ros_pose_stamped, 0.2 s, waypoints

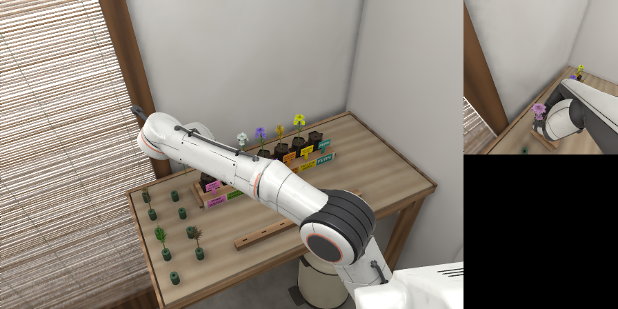R 728 286 182, 38 24 -89, 40 -91 -7, 0, tips 22 53 177, 24 72 178, 9 64 89, -15 61 79, -31 59 72. Base. Camera -80 356 918, 70 -19 -68, -33 -94 -8
pose: {position: {x: 0.7278, y: 0.2864, z: 0.1817}, orientation: {x: -0.954, y: -0.193, z: -0.214, w: 0.081}}
gripper: {position: 0.0000}
thumb: {thumb_x: 0.0216, thumb_y: 0.0529, thumb_z: 0.1771}
index: {index_x: 0.0238, index_y: 0.0717, index_z: 0.1778}
middle: {middle_x: 0.0092, middle_y: 0.0645, middle_z: 0.0890}
ring: {ring_x: -0.0146, ring_y: 0.0612, ring_z: 0.0793}
little: {little_x: -0.0312, little_y: 0.0594, little_z: 0.0720}
base: {forward: 0.0000, left: 0.0000, turn_left: 0.000}

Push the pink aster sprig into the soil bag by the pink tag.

pose: {position: {x: 0.7226, y: 0.2705, z: 0.1847}, orientation: {x: -0.968, y: -0.115, z: -0.215, w: 0.061}}
thumb: {thumb_x: 0.0231, thumb_y: 0.0646, thumb_z: 0.1735}
index: {index_x: 0.0243, index_y: 0.0678, index_z: 0.1758}
middle: {middle_x: 0.0092, middle_y: 0.0641, middle_z: 0.0893}
ring: {ring_x: -0.0146, ring_y: 0.0610, ring_z: 0.0793}
little: {little_x: -0.0303, little_y: 0.0590, little_z: 0.0725}
base: {forward: 0.0000, left: 0.0001, turn_left: 0.000}
